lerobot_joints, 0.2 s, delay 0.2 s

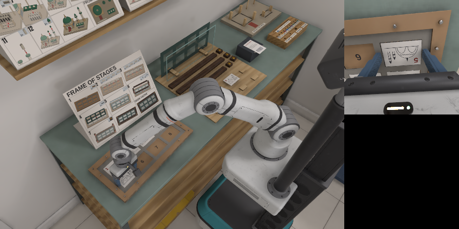R joints -55 51 81 0 49 51, 422 522 25, 0 0 -100, -8 100 0, 86. Torso joints 490. Base. Camera -80 797 1129, 42 -46 -78, -72 -69 2
{"j1.pos": -55.2, "j2.pos": 50.6, "j3.pos": 80.8, "j4.pos": 0.0, "j5.pos": 48.8, "j6.pos": 50.7, "grip.pos": 78, "t1.pos": 489.7, "forward.pos": 0.0, "left.pos": 0.0, "turn_left.pos": 0.0}

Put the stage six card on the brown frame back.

{"j1.pos": -52.7, "j2.pos": 42.0, "j3.pos": 88.9, "j4.pos": 0.0, "j5.pos": 49.0, "j6.pos": 48.0, "grip.pos": 84, "t1.pos": 489.8, "forward.pos": -0.1, "left.pos": 0.0, "turn_left.pos": 0.0}
